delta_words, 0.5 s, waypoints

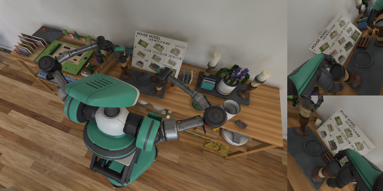R 91 848 607, 1 100 0, -3 0 100, 64, tips 16 6 124, 24 86 126, 6 86 125, -10 41 59, -22 41 53. L -175 798 763, 1 100 0, -75 0 -66, 64, tips 15 -7 124, 23 -86 125, 6 -86 125, -10 -42 58, -22 -41 52. Base. Camera 1815, -2 87 49, 100 2 0

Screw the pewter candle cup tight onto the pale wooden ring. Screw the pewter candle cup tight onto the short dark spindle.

R right 2 down 1 away 1 tipnear 1 ccw 56 close 1t499501500i500501500m500500500r500500506l500499504 L right 1 down 2 away 1 ccw 56 close 1t500500500i500501501m501500500r500501507l502502506 B500500500
